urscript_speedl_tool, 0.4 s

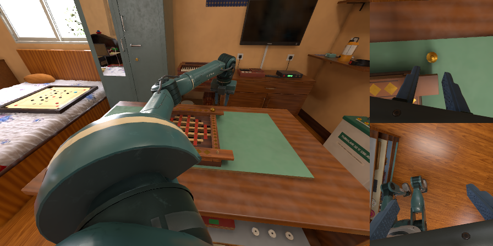R 427 88 -257, 0 100 0, 41 0 -91, 110. L 191 329 664, 9 97 21, 92 0 -38, 37. Base. Head 66 35. Camera 1229, 0 57 82, 100 0 0

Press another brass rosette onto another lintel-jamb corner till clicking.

speedl(in_tool([0.000, 0.000, 0.000, 0.00, 0.00, 0.00]), a=5) # right
rq_move(0) # right
speedl(in_tool([0.004, 0.003, 0.031, 0.00, -0.01, -0.04]), a=5) # left
rq_move(170) # left
set_base([0.000, 0.000, 0.000])
set_head([0.00, 0.00])
